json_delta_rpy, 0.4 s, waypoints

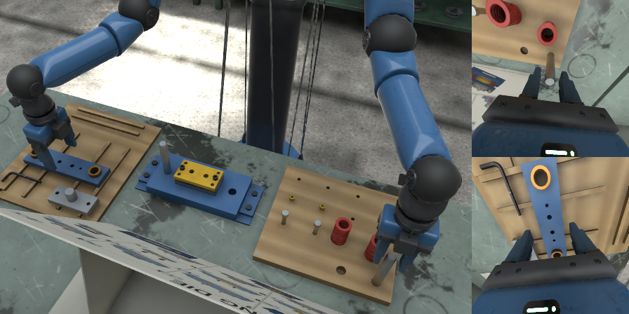R 533 -433 60, -1 0 -100, -99 14 1, 73. L 670 351 105, 10 -1 -99, 13 99 0, 37. Base. Camera 1111 138 842, -64 -14 -75, -22 98 1

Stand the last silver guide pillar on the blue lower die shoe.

{"right": {"position": {"x": -0.1, "y": -0.3, "z": -0.1}}, "left": {"position": {"x": 0.3, "y": 0.0, "z": -0.4}, "grip": 0.00}, "base": {"forward": 0.1, "left": 0.0, "turn_left": 0.0}}
